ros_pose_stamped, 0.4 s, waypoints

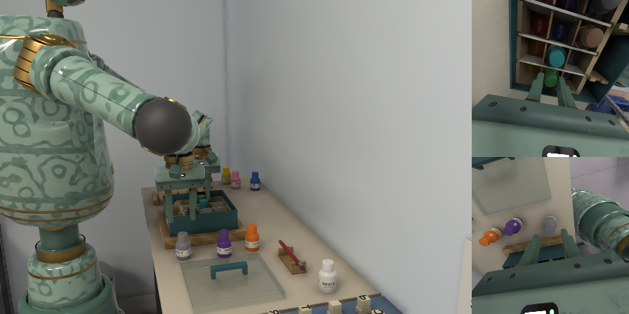R 303 -189 910, -1 0 -100, -100 0 1, 42. L 391 40 874, 0 0 -100, -100 0 0, 27. Base. Camera 181 -1192 1299, 24 94 -24, 97 -25 -2
right_pose: {position: {x: 0.3026, y: -0.1885, z: 0.9095}, orientation: {x: 0.708, y: -0.706, z: -0.003, w: 0.002}}
right_gripper: {position: 0.0415}
left_pose: {position: {x: 0.3905, y: 0.0401, z: 0.8737}, orientation: {x: -0.707, y: 0.707, z: -0.001, w: 0.001}}
left_gripper: {position: 0.0265}
base: {forward: 0.0000, left: 0.0000, turn_left: 0.000}

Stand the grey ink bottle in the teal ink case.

right_pose: {position: {x: 0.3030, y: -0.1886, z: 0.9041}, orientation: {x: 0.708, y: -0.706, z: -0.003, w: 0.002}}
left_pose: {position: {x: 0.3903, y: 0.0408, z: 0.8743}, orientation: {x: -0.707, y: 0.707, z: -0.001, w: 0.001}}
base: {forward: -0.0001, left: 0.0000, turn_left: 0.000}
